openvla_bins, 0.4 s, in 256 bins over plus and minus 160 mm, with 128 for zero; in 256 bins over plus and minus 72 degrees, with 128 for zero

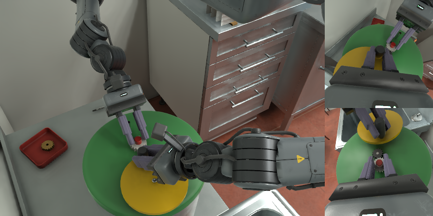R -60 72 799, 36 93 -7, -90 32 -29, 27. L -42 108 728, -66 6 75, 57 -61 55, 23. Base. Camera 920, 0 -67 -74

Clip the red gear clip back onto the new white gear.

128 126 126 128 128 128 0 128 128 128 128 128 128 0 128 128 128
